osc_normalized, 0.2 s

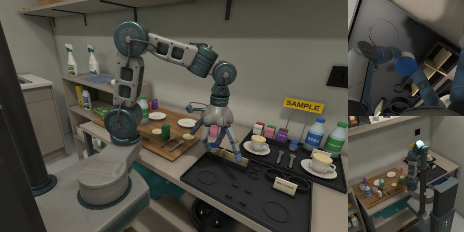R 384 -196 972, 0 1 -100, 97 -24 -1, 28, tips 0 -23 158, 107 0 151, 0 24 157, -107 0 151. Base. Camera -156 -414 1319, 74 55 -39, 60 -80 3

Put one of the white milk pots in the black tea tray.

[0.096, -0.267, -0.036, 0.001, -0.004, -0.215, 0.83, 0.000, 0.000, 0.000, 0.000, 0.000, 0.000, 0.000, 0.000, 0.000, 0.000, 0.000, 0.000, 0.000, 0.000, 0.000]
